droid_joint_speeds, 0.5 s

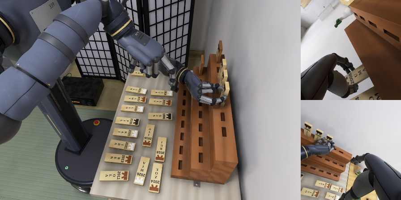R joints 90 37 -69 114 -118 98 -111, 540 -102 1205, 0 -1 -100, 100 0 0, 96, tips 15 -12 123, 24 105 124, 6 106 125, -10 40 67, -21 39 59. L joints 35 12 -43 79 -26 -15 -33, 740 47 1040, 98 20 0, -20 98 -1, 32, tips 14 -22 124, 24 -70 126, 6 -70 126, -10 -43 55, -22 -42 51. Torso joints 787. Base. Camera 708 -489 1585, -27 60 -76, 93 36 -5

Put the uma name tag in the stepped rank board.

[0.00, 0.00, 0.00, 0.00, 0.00, 0.00, 0.00, 0.00, 0.000, 0.000, 0.000, 0.000, 0.000, 0.000, 0.000, 0.000, 0.000, 0.000, 0.000, 0.000, 0.000, 0.000, 0.000, 0.05, 0.09, -0.12, 0.11, 0.17, -0.15, 0.02, 0.53, 0.001, 0.017, 0.001, 0.000, -0.016, 0.000, 0.000, -0.016, 0.001, 0.000, 0.002, 0.007, 0.000, 0.003, 0.006, 0.000, 0.000, 0.000, 0.000]
